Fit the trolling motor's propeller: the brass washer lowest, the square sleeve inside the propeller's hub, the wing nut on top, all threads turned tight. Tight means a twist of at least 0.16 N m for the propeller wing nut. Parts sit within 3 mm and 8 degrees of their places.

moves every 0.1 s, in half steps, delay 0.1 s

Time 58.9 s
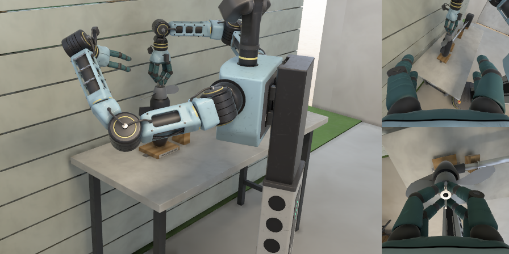C522 R475645726499600500580501560000t519493630i519509631m481508631r481493631e550594740 L437604633527548583596486476111t519566631i519434631m481434631r481566631e462628546

hold
hold
hold
hold
R501500498500546500500
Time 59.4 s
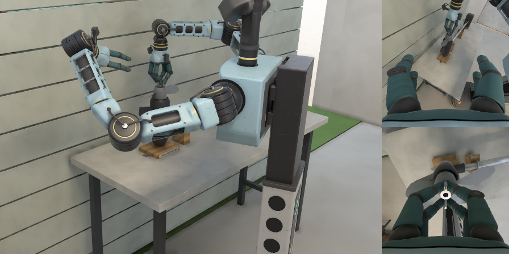C522 R475644726500600500580500560000t519493630i519509631m481508631r481493631e550594740 L437604634528548583596486476111t519566631i519434631m481434631r481566631e462628546

R501500498500592500500
R501500498500632500500
R502500497500640500500e498490496
R502498497500606500500
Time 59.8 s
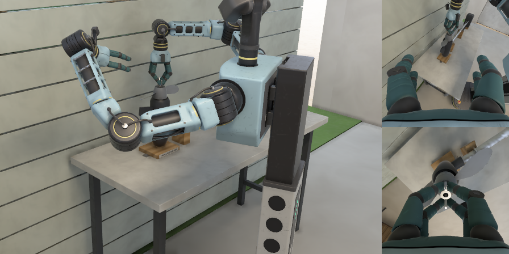C522 R475645726500600500598500518000t519493630i519508631m481508631r481493631e550594740 L437604634527548583596486476111t519566631i519434631m481434631r481566631e462628546

R502498497500562500500
hold
hold
hold
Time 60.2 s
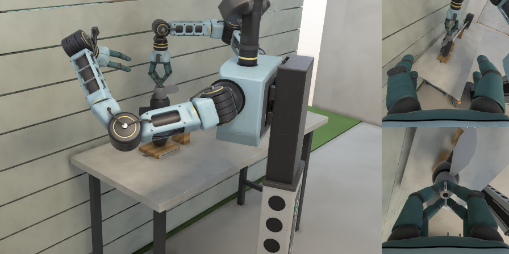C522 R475645726500600500598500481000t519493630i519508631m481508631r481493631e550592740 L437604634528549583596486476111t519566631i519434631m481434631r481566631e462628546

hold
R502498497504500501500t500508496i500486493m500486493r500514493
R501498496510500499500t500503499i500495498m500495498r500505498
R502496494521500497500t500499500i500501500m500501500r500499500
R501494491532500495500t500497500i500503500m500503500r500497500
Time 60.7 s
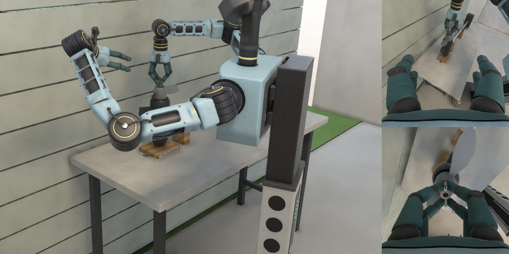C522 R475645726500600502598501481000t519492630i519509631m481509631r481493631e550592739 L437604634527549583596486476111t519566631i519434631m481434631r481566631e462628546

R499492490542500491500t500495500i500505500m500505500r500495500
R499492490547500490500t500482500i500517500m500518500r500482500
R499492490547500490500t500475500i500524500m500525500r500474500
R502492494547500490500m500521500r500478500
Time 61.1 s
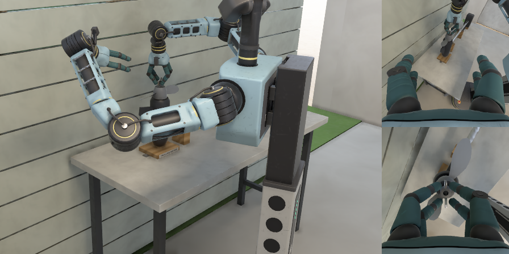C522 R474644725504597524598500481021t519481631i519518631m481518631r481483631e546589737 L437604633527548583596486476111t519566631i519434631m481434631r481566631e462628546

R509492504543500492500m500512500
R515492517538500494500e480478480
R520494528525500495500t500499500
R525494535514498497500
